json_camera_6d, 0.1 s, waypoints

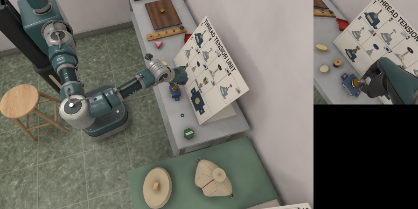R 93 -104 928, 5 44 90, 83 -51 21, 5, tips 15 32 124, 16 59 126, 7 45 63, -10 42 56, -22 42 51. Base. Camera 1690, -5 -45 -89
{"arm": {"position": [0.093, -0.104, 0.928], "rotation": [-0.550, -0.738, 0.392, 0.834, -0.511, 0.207], "gripper": 0.005, "thumb": [0.015, 0.032, 0.124], "index": [0.016, 0.059, 0.126], "middle": [0.007, 0.045, 0.063], "ring": [-0.010, 0.042, 0.056], "little": [-0.022, 0.042, 0.051]}, "base": [0.000, 0.000, 0.000]}

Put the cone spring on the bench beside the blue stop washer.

{"arm": {"position": [0.100, -0.055, 0.905], "rotation": [-0.544, -0.741, 0.394, 0.838, -0.507, 0.205], "gripper": 0.000, "thumb": [0.016, 0.041, 0.121], "index": [0.017, 0.051, 0.122], "middle": [0.007, 0.045, 0.063], "ring": [-0.010, 0.041, 0.057], "little": [-0.022, 0.042, 0.051]}, "base": [0.000, 0.000, 0.000]}
